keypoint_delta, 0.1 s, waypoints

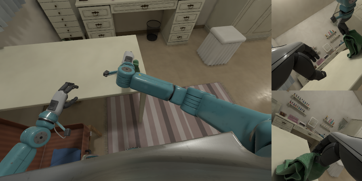R -50 462 474, -9 85 52, 24 -49 84, 1, tips 2 41 121, 21 51 124, 3 61 127. L -296 476 283, 17 64 75, -13 77 -63, 44, tips 15 -17 125, 21 -76 126, 4 -76 126. Base. Head -10 58. Camera 1392, 0 85 53, 100 0 0

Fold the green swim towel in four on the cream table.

R504516484501497506499501498t517534483i499480489m502482491 L501498502498506494499501502t500501499i500500500m500500500 B500500500 E501496
